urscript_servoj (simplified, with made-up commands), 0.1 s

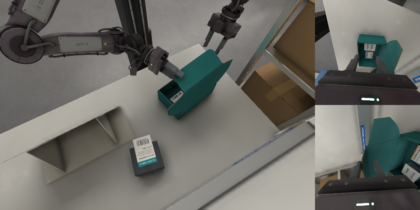R joints 37 63 -110 130 63 -27 -51, 419 -128 251, 90 30 -30, -31 -1 -95, 37. L joints 90 53 -109 122 -53 -2 66, 381 96 219, 1 -38 -92, 100 2 0, 52. Torso joints 932. Base. Camera 665 -385 734, -38 23 -90, 62 79 -6
right: servoj([0.6419, 1.0970, -1.9134, 2.2765, 1.1035, -0.4693, -0.8947])
right: rq_move(170)
left: servoj([1.5691, 0.9273, -1.9030, 2.1304, -0.9225, -0.0294, 1.1584])
left: rq_move(135)
set_torso([0.932])
set_base([0.000, 0.000, 0.0000])

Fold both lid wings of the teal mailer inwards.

right: servoj([0.7852, 1.4023, -1.8805, 2.3864, 0.6881, -0.4508, -0.5496])
right: rq_move(133)
left: servoj([1.6089, 0.9465, -1.8637, 2.0515, -0.9597, 0.0921, 1.1081])
left: rq_move(125)
set_base([0.000, 0.000, 0.0005])
